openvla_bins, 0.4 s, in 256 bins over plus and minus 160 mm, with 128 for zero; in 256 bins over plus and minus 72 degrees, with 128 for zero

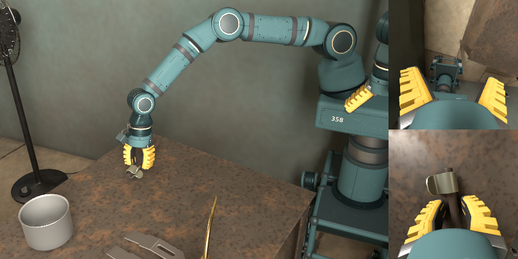R -171 103 1266, -8 95 31, -92 -18 33, 32. L 409 -30 909, 2 86 51, -92 -19 34, 87. Camera 750, -2 -86 -51

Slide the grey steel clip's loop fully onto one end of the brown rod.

128 121 124 128 128 128 90 128 128 128 128 128 128 254
